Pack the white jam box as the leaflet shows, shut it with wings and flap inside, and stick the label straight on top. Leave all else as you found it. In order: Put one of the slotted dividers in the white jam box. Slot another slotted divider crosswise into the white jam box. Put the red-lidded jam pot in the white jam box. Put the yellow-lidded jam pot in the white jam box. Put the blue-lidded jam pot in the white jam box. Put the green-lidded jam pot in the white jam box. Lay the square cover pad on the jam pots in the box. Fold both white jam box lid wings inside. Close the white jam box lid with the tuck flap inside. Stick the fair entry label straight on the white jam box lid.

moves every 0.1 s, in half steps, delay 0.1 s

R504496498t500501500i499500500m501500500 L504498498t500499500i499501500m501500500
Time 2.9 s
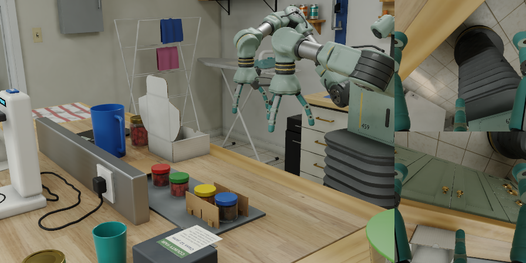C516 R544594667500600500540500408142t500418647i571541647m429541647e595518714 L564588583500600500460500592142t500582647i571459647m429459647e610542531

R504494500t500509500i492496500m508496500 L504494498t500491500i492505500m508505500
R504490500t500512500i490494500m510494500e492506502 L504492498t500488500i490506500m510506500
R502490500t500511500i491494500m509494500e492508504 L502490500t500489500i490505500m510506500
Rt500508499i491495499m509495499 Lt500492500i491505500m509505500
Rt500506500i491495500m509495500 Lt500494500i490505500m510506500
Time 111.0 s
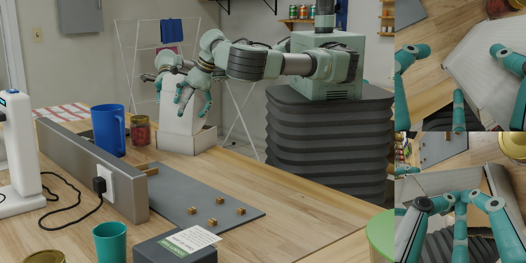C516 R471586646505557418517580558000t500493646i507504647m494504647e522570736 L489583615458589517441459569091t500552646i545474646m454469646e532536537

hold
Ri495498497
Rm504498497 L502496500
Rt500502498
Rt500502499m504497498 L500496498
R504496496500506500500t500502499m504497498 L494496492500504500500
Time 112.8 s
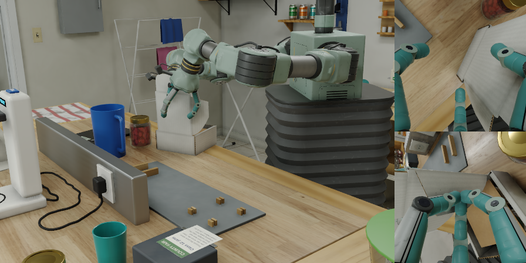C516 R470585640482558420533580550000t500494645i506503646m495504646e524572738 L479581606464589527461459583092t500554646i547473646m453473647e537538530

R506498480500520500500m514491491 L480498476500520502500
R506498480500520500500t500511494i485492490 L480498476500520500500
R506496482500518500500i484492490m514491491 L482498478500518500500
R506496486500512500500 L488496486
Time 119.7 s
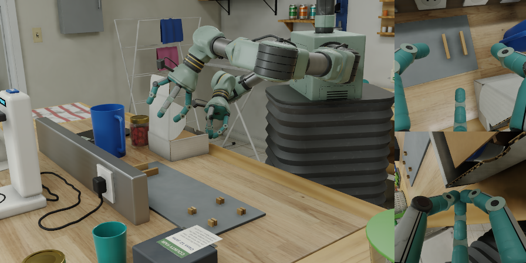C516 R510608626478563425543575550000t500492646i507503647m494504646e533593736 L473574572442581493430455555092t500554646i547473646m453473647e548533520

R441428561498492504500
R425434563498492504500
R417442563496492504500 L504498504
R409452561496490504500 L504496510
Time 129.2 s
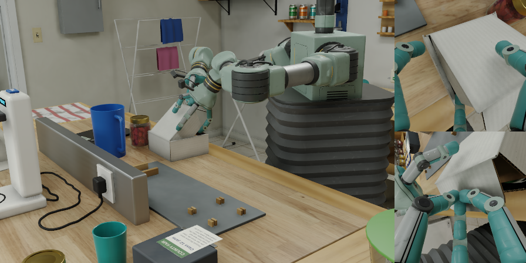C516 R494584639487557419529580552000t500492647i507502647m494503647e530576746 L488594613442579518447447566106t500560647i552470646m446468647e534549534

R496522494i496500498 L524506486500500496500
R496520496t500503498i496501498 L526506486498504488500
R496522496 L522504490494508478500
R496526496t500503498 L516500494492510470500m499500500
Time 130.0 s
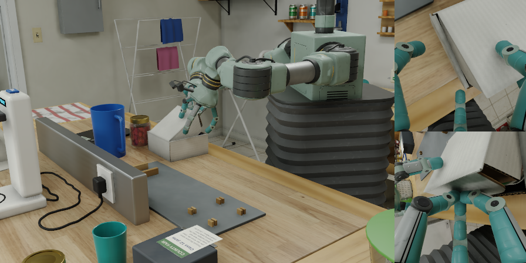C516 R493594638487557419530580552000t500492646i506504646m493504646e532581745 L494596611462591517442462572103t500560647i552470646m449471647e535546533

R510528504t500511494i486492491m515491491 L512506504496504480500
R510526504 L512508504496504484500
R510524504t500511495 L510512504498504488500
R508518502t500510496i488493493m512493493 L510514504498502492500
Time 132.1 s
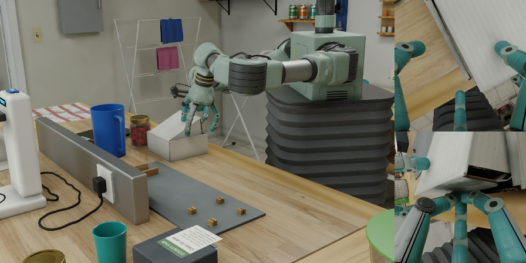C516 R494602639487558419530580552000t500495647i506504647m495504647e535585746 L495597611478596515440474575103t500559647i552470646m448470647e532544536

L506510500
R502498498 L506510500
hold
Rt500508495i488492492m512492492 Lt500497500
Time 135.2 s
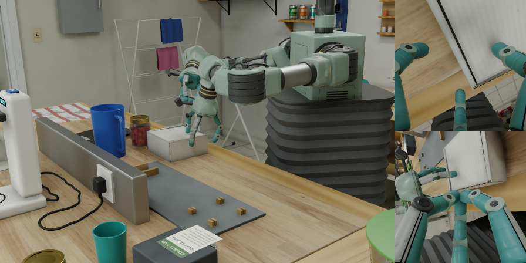C516 R488585657487557419530580552000t500493646i506504647m493504647e538573757 L498606612476596514439474575089t500552646i545474646m454473647e532550537

L515434430496494518500t500496500i490506500m510506500
L517460402496494518500t500496500i490506500m510506500
L518478382498494518500t500489500i490506500m510506500
L520490370498492518500t500488500i491505500m510506500
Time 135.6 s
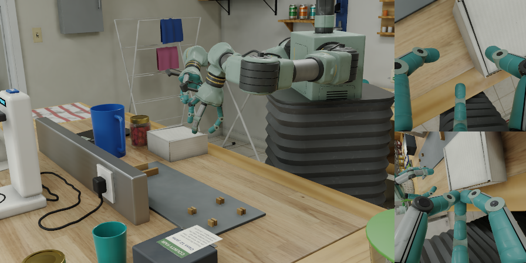C516 R489585658487557419530580552000t500493646i506504647m493504647e538573757 L500595599465593511440469573066t500545646i533480647m465480647e539542528

L520492368496492518500t500488500i496503500m505503500
L522492370496494518500t500495500i497502500m504502500
L522492370496494516500t500495500
L522494370496494516500t500498499i496503499m505503499
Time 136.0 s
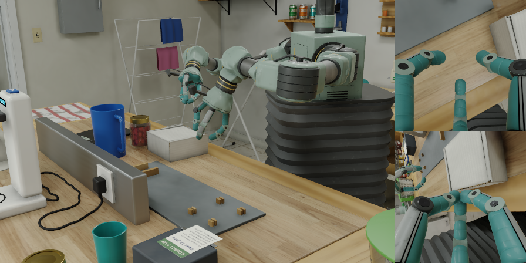C516 R489585657487557419530580552000t500493646i506504647m493504647e538573757 L502594575454589507440463571048t500533647i527484647m472484647e559544510

L522494370496494518500t500498500i499500500m501501500
L520494370496492518500t500497499i496502499m504502499
L520492370496492518500t500499500i501499500m499499500
Ri496498497 L520492372496492518500
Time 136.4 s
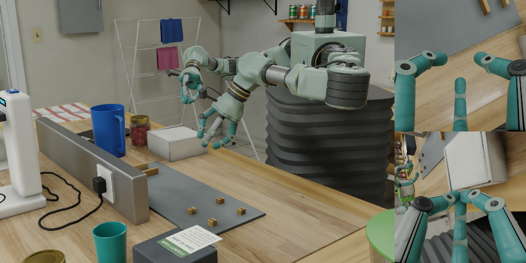C516 R489585657487557419530580552000t500493646i506504647m493504647e538573757 L506593551445583503442459570041t500529646i524486646m476486646e584546499

L522492372496494518500t500501501i502499501
L522492372496494518500
L522492370496494518500
Re498500498 L520494372496494518500e588502505
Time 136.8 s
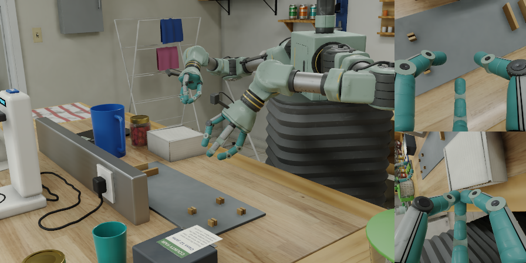C516 R489585657487558419530580552000t500493646i507504646m494504647e538573757 L509592527436577499444454569044t500530647i526485647m474485646e607547496

L520494372496492518500e576506507
L520492372498492518500e564506511
L520492372496492518500e554504509
L520490372496494518500e542504511
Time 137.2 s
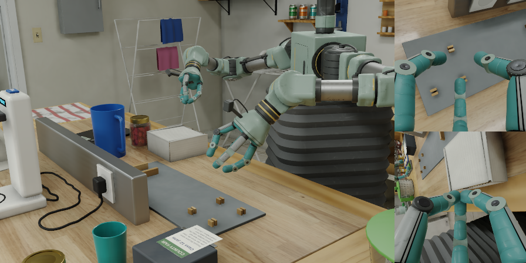C516 R489585657487558419530580552000t500493646i507504646m494504647e538573757 L512591503428569495446449567044t500530647i526485647m474485646e623547497

L520492372496494518500
L520492372496494518500
L522494370496492518500
Ri495498498 L522492372496492518500
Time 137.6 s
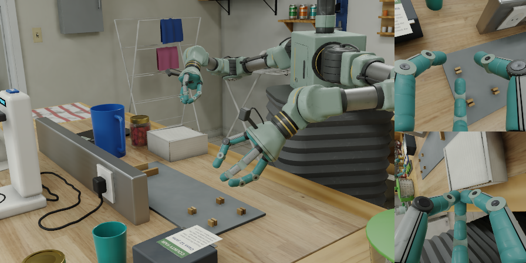C516 R489585657487558419530580552000t500493646i507504646m494504647e538573757 L515590479421561491449445566044t500530647i526485647m474485646e630548499

L522492372496492518500e492520500
L518492376496494518500e478526496
L516496380496494518500e466530494
Rm505497498 L505506398496494514500
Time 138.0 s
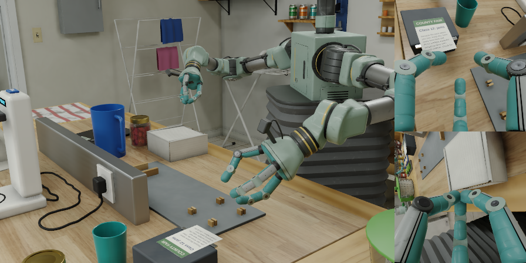C516 R489585657487558419530580552000t500493646i507504647m494504647e538573757 L518589455416552486453440565044t500530647i526485647m474485646e629550499

L497518420496496512500
L483536450
Rm505497497 L476544470498498504500
L480532488
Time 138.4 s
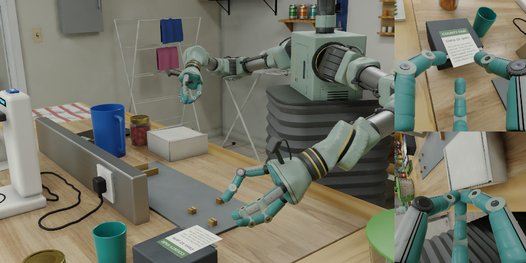C516 R489585657487558419530580552000t500493646i507504647m494504647e538573757 L516594441413546484456438565044t500530647i526485647m474485646e621554497

hold
hold
hold
hold
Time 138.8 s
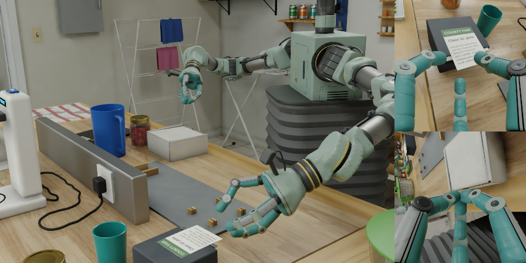C516 R489585657487558419530580552000t500493646i507504647m494504647e538573757 L514597440413545483455438565044t500530647i526485647m474485646e616553497

hold
R502498502
L502494504
hold
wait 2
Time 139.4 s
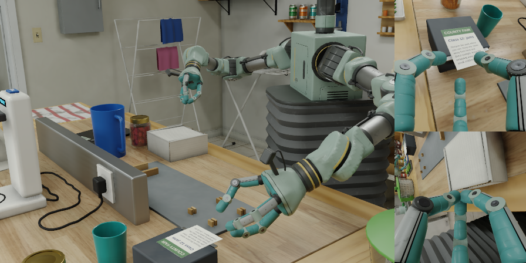C516 R489585657487558419530580552000t500493646i507504647m494504647e538573757 L514597440413546483455438565044t500530647i526485647m474485646e616553497

L492500520
L480506532500498502500
L468514534e482486498
L464518524500498500500
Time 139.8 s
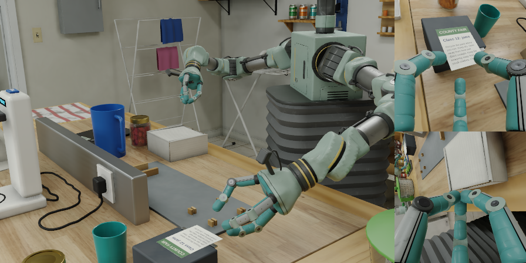C516 R489585657487558419530580552000t500493646i507504647m494504647e538573757 L512598443412545482455438565044t500530647i526485647m474485646e616553497

L460522511
L462520501
L474512498498498500500
hold
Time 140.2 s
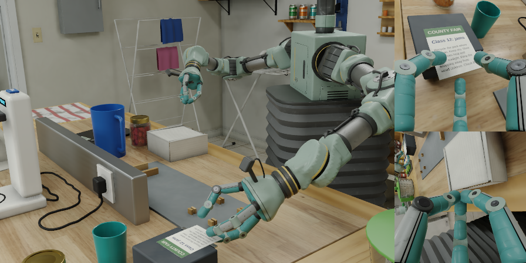C516 R489585657487558419530580552000t500493646i507504647m494504647e538573757 L504603445413545482455438564044t500530647i526485647m474485646e609550496

hold
L504494504t500495500i496502500m503502500
Li495503500m504502500
Lt500494500i495503500m504502500
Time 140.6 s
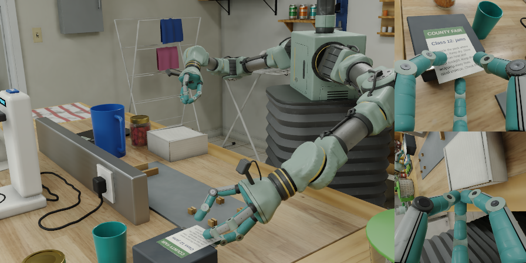C516 R489585657487558419530580552000t500493646i507504647m494504647e538573757 L503603444413545481454439564040t500528647i524486647m475486646e606550496

Lt500495500i495503500m504502500
Lt500495500i495503500m504502500
Lt500495500i495503500m504502500
Lt500495500i495503500m504503500
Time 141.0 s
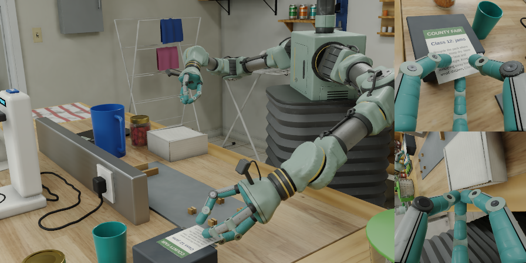C516 R489585657487558419530580552000t500493646i507504647m494504647e538573757 L503603444413545481454439564028t500521647i518489647m480488646e606549496

Lt500495500i495503500m504503500
Lt500495500i495503500m504503500
Lt500495500i495503500m504502500
Lt500495500i495503500m504502500
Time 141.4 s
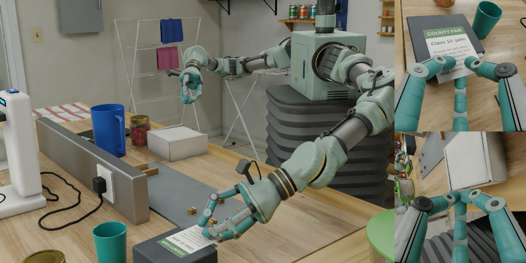C516 R489585657487558419530580552000t500493646i507504647m494504647e538573757 L503603444413545481454439564015t500515647i513492647m485491646e606549496

Lt500495500i495503499m504502500
Lt500494500i494503499m504502500
Lt500494500i495503500m504503500
Lt500495500i495502500m504503500
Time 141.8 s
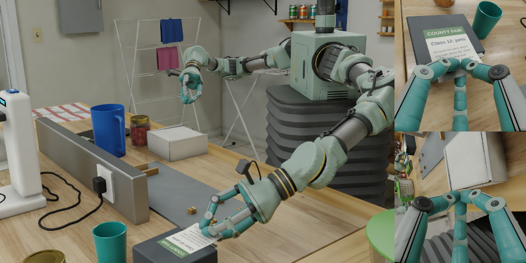C516 R489585657487558419530580552000t500493646i507504647m494504647e538573757 L503603444413545481454439564004t500508647i508496647m488493647e606549496

Lt500498498i497502498m503502498
Lt500497497i495502496m504502497
Lt500494497i493503496m506503497
Lt500491497i489505495m509505496
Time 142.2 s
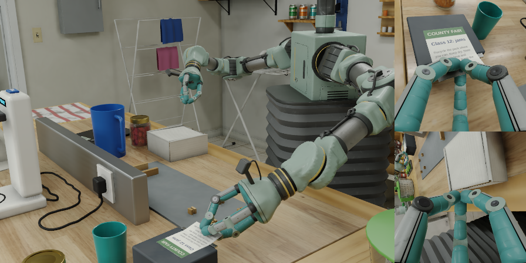C516 R489585657487558419530580552000t500493646i507504647m494504647e538573757 L503603444413545481454439564001t500507646i507497647m490495646e606549496

Rt500504498 Lt500490496i487507493m511506495
Lt500490495i486507492m512507494
Lm511507493
L502494502
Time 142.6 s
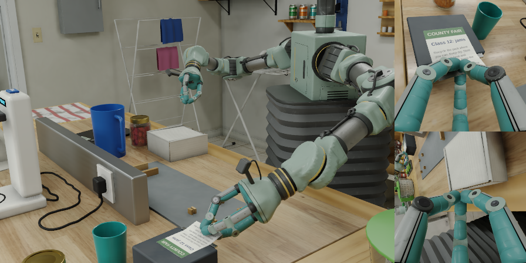C516 R489585657487558419530580552000t500493646i507504647m494504647e538573757 L503603444413545481454439564000t500506647i507497647m492495646e606550496

L500482500
L496468498
L492456494
L492450494i488507493m509505495
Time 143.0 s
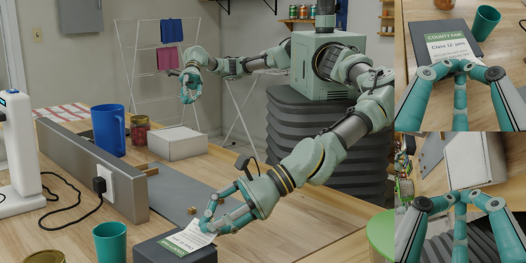C516 R489585657487558419530580552000t500493646i507504647m494504647e538573757 L502600444413545481454439564000t500506647i506496647m492496646e606549496

L490444494t500493496i490506494m507504496
L490440494t500492496m508504496
L494438500500502500500t500493496m507504496
L500436510
